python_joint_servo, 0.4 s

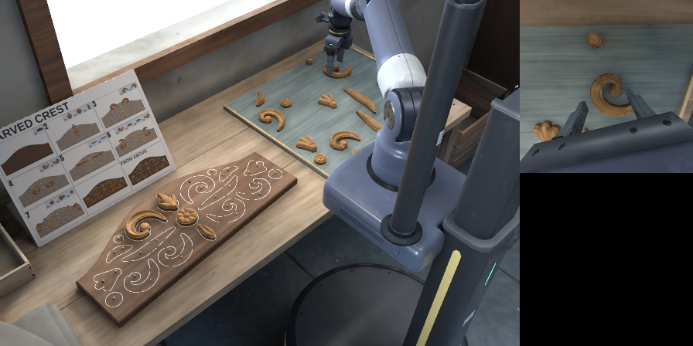R joints 34 80 36 0 65 -52, 592 -364 45, 0 0 -100, 31 -95 0, 72. Torso joints 572. Base. Camera -441 916 1136, 53 -48 -70, -67 -74 0
arm.servo_j([0.601, 1.393, 0.620, 0.002, 1.130, -0.915])
arm.gripper.move(0.072)
torso.move(0.572)
base.move(0.000, 0.000, 0.000)

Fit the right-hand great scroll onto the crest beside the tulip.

arm.servo_j([0.600, 1.439, 0.594, 0.002, 1.106, -0.912])
